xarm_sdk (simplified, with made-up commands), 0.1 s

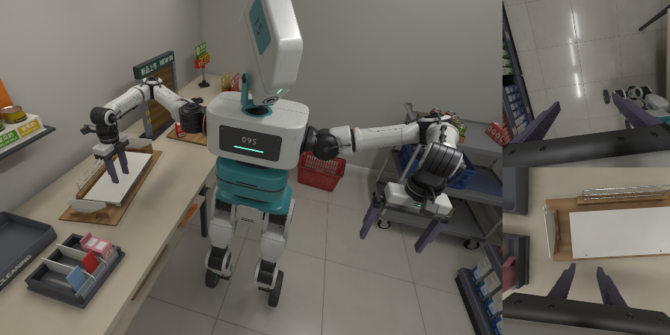R 182 -508 149, 0 0 -100, -100 2 0, 51. L 327 441 307, 0 0 -100, 0 -100 0, 128. Base. Camera 856 164 851, -78 -16 -60, -26 96 7
right.set_servo_cartesian([181.7, -507.8, 149.4, 180.0, 0.1, -91.1])
right.set_gripper_position(339)
left.set_servo_cartesian([326.6, 441.5, 306.5, 180.0, 0.0, 0.0])
left.set_gripper_position(850)
base.move(0.0, 0.0, 0.0)

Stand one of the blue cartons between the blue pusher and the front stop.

right.set_servo_cartesian([180.6, -508.1, 149.6, 180.0, 0.1, -91.1])
left.set_servo_cartesian([325.8, 440.9, 307.1, 180.0, 0.0, 0.0])
base.move(-18.1, 0.1, -2.4)
